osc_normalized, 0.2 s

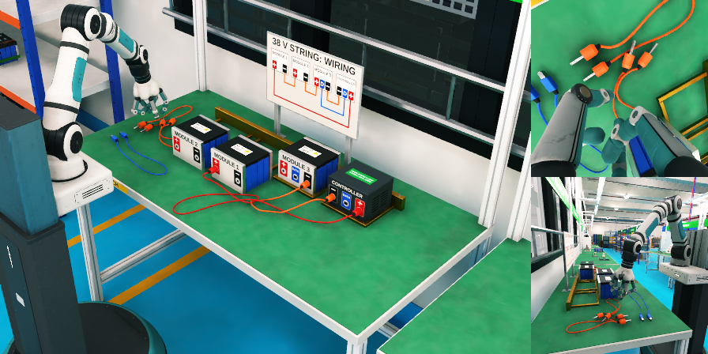R 593 249 101, 23 -1 -97, 17 -98 5, 37, tips 0 -26 147, -18 8 94, 15 21 146, -16 21 147, -26 -8 108. Base. Camera -843 -1760 1394, 60 59 -54, 71 -71 1

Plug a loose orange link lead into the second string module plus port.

[0.301, 0.092, -0.008, -0.025, -0.002, 0.108, 0.54, 0.000, 0.000, 0.000, 0.000, 0.000, 0.000, 0.000, 0.000, 0.000, 0.000, 0.000, 0.000, 0.000, 0.000, 0.000, 0.000, 0.000, 0.000]
